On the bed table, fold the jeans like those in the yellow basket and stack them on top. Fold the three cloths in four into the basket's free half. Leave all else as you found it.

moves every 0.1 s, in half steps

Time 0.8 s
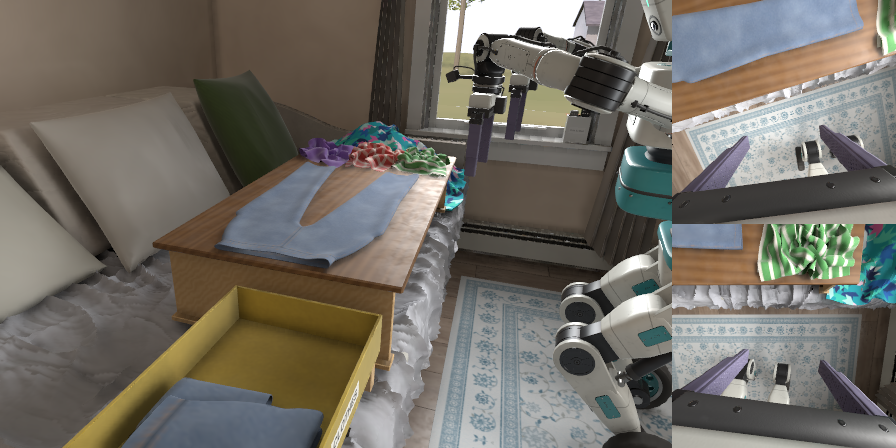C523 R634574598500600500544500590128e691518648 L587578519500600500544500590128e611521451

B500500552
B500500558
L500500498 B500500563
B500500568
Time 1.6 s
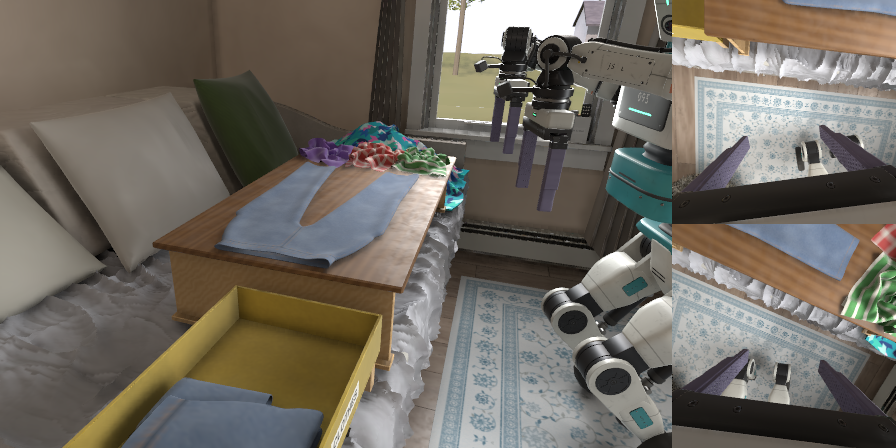C523 R612574557500600500503500600128e646518627 L602578466500600500503500600128e651521414

L500500498 B500500581
B500500581
B500500581
B500500579
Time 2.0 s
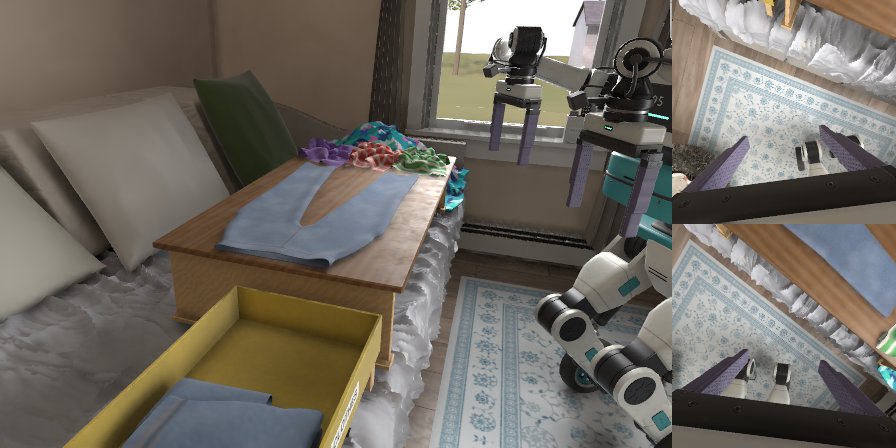C523 R609574530500600500478500598128e624518606 L622578438500600500478500598128e682521401

B500500577
B500500575
B500500571
B500500567
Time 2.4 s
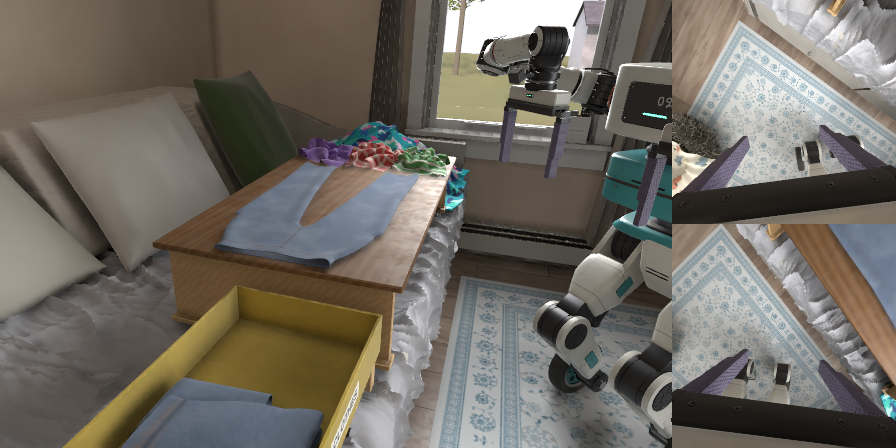C523 R611574505500600500457500590128e608518582 L645578419500600500457500590128e712521396

R500500500 B500500562
B500500556
L498500502 B500500550
B500500544
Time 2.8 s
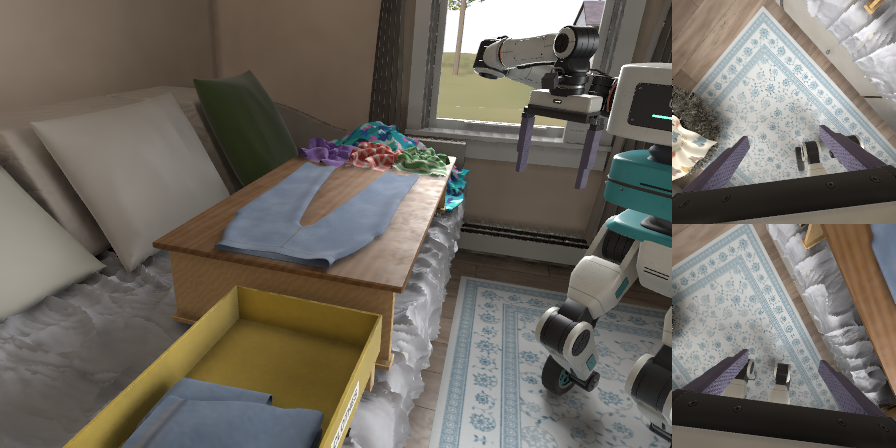C523 R617574487500600500442500582128e601518561 L664578408500600500442500582128e735521397

B500500537
B500500530
R500500502 B500500522
B500500514
